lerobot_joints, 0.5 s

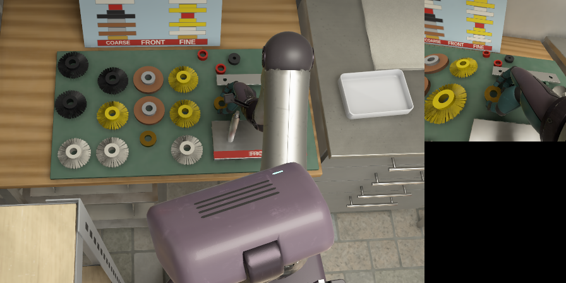R joints 8 65 -4 109 -32 -43 53, 550 6 29, 15 48 -87, 95 -30 0, 26, tips 15 18 124, 15 73 125, 6 44 70, -10 40 62, -21 39 56. Torso joints 845. Base. Camera -134 249 1411, 37 -13 -92, -15 -99 8
{"j1.pos": 8.2, "j2.pos": 64.8, "j3.pos": -3.9, "j4.pos": 109.2, "j5.pos": -32.2, "j6.pos": -42.7, "j7.pos": 52.5, "grip.pos": 27, "thumb_x.pos": 15.4, "thumb_y.pos": 17.8, "thumb_z.pos": 124.0, "index_x.pos": 15.3, "index_y.pos": 73.0, "index_z.pos": 125.0, "middle_x.pos": 6.3, "middle_y.pos": 43.7, "middle_z.pos": 70.4, "ring_x.pos": -9.8, "ring_y.pos": 40.0, "ring_z.pos": 62.4, "little_x.pos": -21.1, "little_y.pos": 39.2, "little_z.pos": 56.3, "t1.pos": 844.9, "forward.pos": 0.0, "left.pos": 0.0, "turn_left.pos": 0.0}

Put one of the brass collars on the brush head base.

{"j1.pos": 10.7, "j2.pos": 44.9, "j3.pos": -1.2, "j4.pos": 119.0, "j5.pos": -38.2, "j6.pos": -33.1, "j7.pos": 58.5, "grip.pos": 11, "thumb_x.pos": 16.3, "thumb_y.pos": 31.2, "thumb_z.pos": 122.1, "index_x.pos": 16.4, "index_y.pos": 59.4, "index_z.pos": 122.4, "middle_x.pos": 6.3, "middle_y.pos": 43.8, "middle_z.pos": 64.8, "ring_x.pos": -9.7, "ring_y.pos": 40.0, "ring_z.pos": 58.4, "little_x.pos": -21.0, "little_y.pos": 40.6, "little_z.pos": 52.2, "t1.pos": 845.2, "forward.pos": 0.0, "left.pos": -0.2, "turn_left.pos": 0.0}
